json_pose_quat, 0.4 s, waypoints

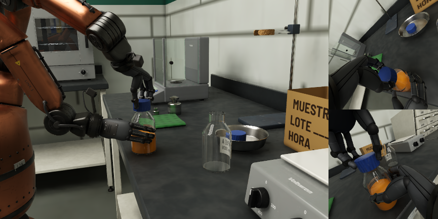R 564 191 64, 19 91 -35, 98 -21 -1, 63, tips 12 3 105, 17 77 106, 3 79 105, -11 77 102. L 569 196 140, -1 1 -100, -8 -100 -1, 38, tips 13 -13 105, 17 -63 105, 3 -64 105, -11 -57 102. Camera 1016 -453 310, -49 84 -24, 87 50 -3
{"right": {"position": [0.564, 0.191, 0.064], "rotation": [0.359, -0.641, -0.516, -0.440], "gripper": 0.063, "thumb": [0.012, 0.003, 0.105], "index": [0.017, 0.077, 0.106], "middle": [0.003, 0.079, 0.105], "ring": [-0.011, 0.077, 0.102]}, "left": {"position": [0.569, 0.196, 0.140], "rotation": [0.003, -0.999, 0.040, 0.003], "gripper": 0.038, "thumb": [0.013, -0.013, 0.105], "index": [0.017, -0.063, 0.105], "middle": [0.003, -0.064, 0.105], "ring": [-0.011, -0.057, 0.102]}}

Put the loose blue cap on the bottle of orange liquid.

{"right": {"position": [0.564, 0.192, 0.064], "rotation": [0.359, -0.640, -0.517, -0.441], "gripper": 0.048, "thumb": [0.014, 0.045, 0.095], "index": [0.017, 0.053, 0.104], "middle": [0.003, 0.067, 0.104], "ring": [-0.010, 0.070, 0.102]}, "left": {"position": [0.568, 0.192, 0.137], "rotation": [0.001, -0.887, 0.463, 0.001], "gripper": 0.024, "thumb": [0.014, -0.040, 0.098], "index": [0.017, -0.048, 0.101], "middle": [0.004, -0.053, 0.102], "ring": [-0.011, -0.056, 0.102]}}
